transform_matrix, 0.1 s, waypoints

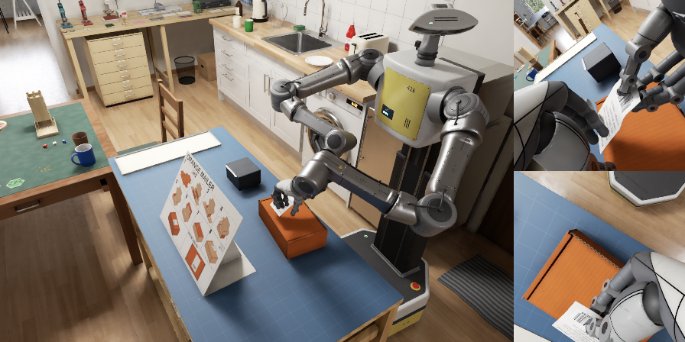R 581 45 162, 90 -3 -43, -43 2 -90, 0, tips 17 42 134, 24 55 135, 6 54 135, -12 51 132. L 647 104 161, 0 -2 -100, -14 99 -2, 30, tips 15 -27 134, 25 -74 136, 7 -74 136, -11 -74 131. Base. Camera 1136 895 992, -34 -73 -59, -90 43 -1
right matrix: -0.038 -0.426 0.904 0.581 -0.999 0.019 -0.033 0.045 -0.003 -0.905 -0.426 0.162; gripper: 0.000; thumb: 0.017 0.042 0.134; index: 0.024 0.055 0.135; middle: 0.006 0.054 0.135; ring: -0.012 0.051 0.132
left matrix: -0.990 -0.142 0.000 0.647 -0.142 0.990 -0.016 0.104 0.002 -0.016 -1.000 0.161; gripper: 0.030; thumb: 0.015 -0.027 0.134; index: 0.025 -0.074 0.136; middle: 0.007 -0.074 0.136; ring: -0.011 -0.074 0.131
base: 0.000 0.000 0.000

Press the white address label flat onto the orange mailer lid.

right matrix: -0.040 -0.429 0.903 0.580 -0.999 0.015 -0.037 0.044 0.002 -0.903 -0.429 0.141; thumb: 0.012 0.055 0.129; index: 0.023 0.048 0.131; middle: 0.006 0.049 0.132
left matrix: -0.990 -0.142 0.001 0.651 -0.142 0.989 -0.029 0.066 0.004 -0.029 -1.000 0.134; gripper: 0.031
base: 0.000 0.000 0.001
